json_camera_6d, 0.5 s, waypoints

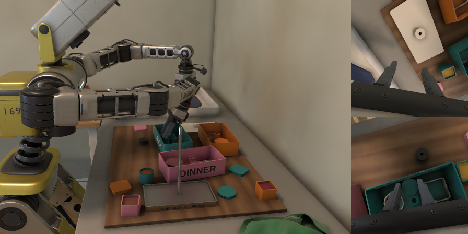R -41 63 1176, -46 85 23, -15 -34 93, 36. L 44 -87 1395, -1 94 34, -53 28 -80, 56. Base. Camera 1310, 2 -94 -34
{"right": {"position": [-0.041, 0.063, 1.176], "rotation": [-0.873, -0.397, -0.283, -0.149, -0.336, 0.930], "gripper": 0.036}, "left": {"position": [0.044, -0.087, 1.395], "rotation": [0.845, 0.191, -0.500, -0.535, 0.276, -0.798], "gripper": 0.056}, "base": [0.000, 0.000, 0.000]}

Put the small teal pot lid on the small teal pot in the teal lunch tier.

{"right": {"position": [-0.041, 0.071, 1.179], "rotation": [-0.873, -0.396, -0.283, -0.149, -0.336, 0.930], "gripper": 0.051}, "left": {"position": [0.044, -0.087, 1.395], "rotation": [0.845, 0.191, -0.500, -0.535, 0.276, -0.799], "gripper": 0.056}, "base": [0.000, 0.000, 0.000]}
